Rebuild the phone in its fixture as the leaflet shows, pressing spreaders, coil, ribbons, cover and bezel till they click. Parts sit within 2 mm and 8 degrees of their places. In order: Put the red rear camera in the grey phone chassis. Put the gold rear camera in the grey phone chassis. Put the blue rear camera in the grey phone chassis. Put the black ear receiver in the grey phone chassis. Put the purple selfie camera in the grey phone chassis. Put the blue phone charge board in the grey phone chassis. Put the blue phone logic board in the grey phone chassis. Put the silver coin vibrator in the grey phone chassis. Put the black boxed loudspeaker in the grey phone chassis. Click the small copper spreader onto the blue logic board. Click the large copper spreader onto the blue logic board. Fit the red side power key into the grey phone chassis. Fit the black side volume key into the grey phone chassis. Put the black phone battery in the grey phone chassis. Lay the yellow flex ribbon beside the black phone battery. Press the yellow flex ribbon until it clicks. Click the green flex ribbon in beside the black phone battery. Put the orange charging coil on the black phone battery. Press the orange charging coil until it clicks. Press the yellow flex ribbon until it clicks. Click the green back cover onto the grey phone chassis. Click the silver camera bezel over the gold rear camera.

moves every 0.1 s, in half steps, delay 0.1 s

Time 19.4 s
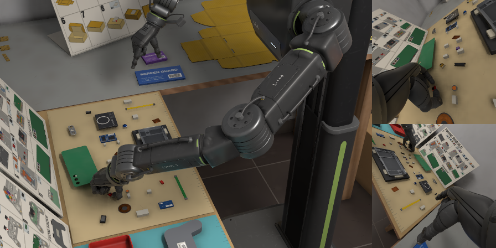C538 R469735641500600500423500436060t513489603i513589604m505537562r491534556l482532550e517667722 L450768527499600500578500438006t514474590i515447592m505464562r492466556l483467550e534693501

Li501505500
Lt500498500i501506499
Lt500502500i500501499
Lt500500499i500502498m500500499r500500498l500500499
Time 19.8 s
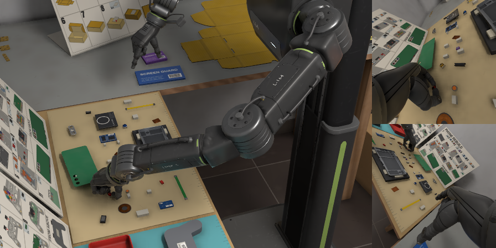C538 R469735642500600500423500436060t513489603i513589604m505537562r491534556l482532550e517667722 L450768527499600500578500438002t514472591i515452592m505464562r492466556l483467550e534693501

L503496499m500500498l500500498
L503488499t501498499i501503499m500500497r500500498
L504480499r500500498l500500498
L504476499m500500498
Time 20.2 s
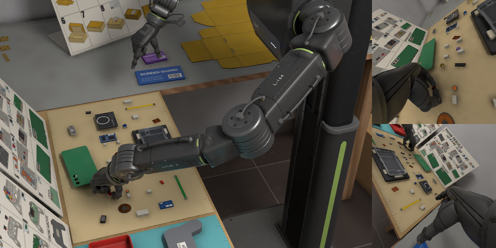C538 R469735641500600500423500436060t513489603i513589604m505537562r491534556l482532550e517667722 L450767526499600500578500438002t515473590i516452591m505463560r492466553l482467548e534692500

L504480501i500502499r500499498e496484492
L502486501
hold
hold
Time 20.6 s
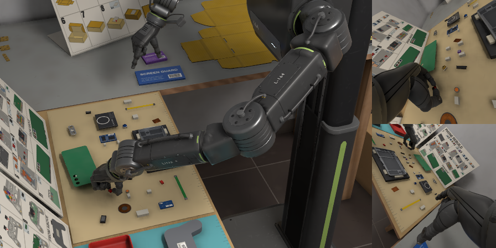C538 R469735641500600500423500436060t513489603i513589604m505537562r491534556l482532550e517667722 L450764527499600499578500438002t515473590i516452591m505463558r492466552l482467547e534690499

L503498499
hold
L504496499
L505482504
L508468507500496500500
L521466519499484502500
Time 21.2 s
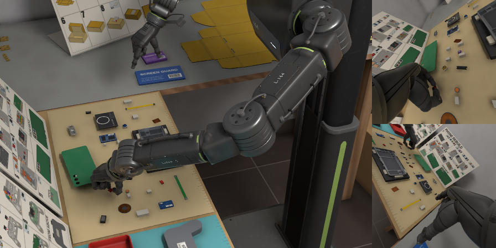C538 R469735641500600500423500436060t513489603i513589604m505537562r491534556l482532550e517667722 L450763527499600500578500438002t515473590i516452591m505463558r492466552l482467547e534689498

L536474532499470504500
L547486544500460506500
L551494552502454507500
L550498553502452507500
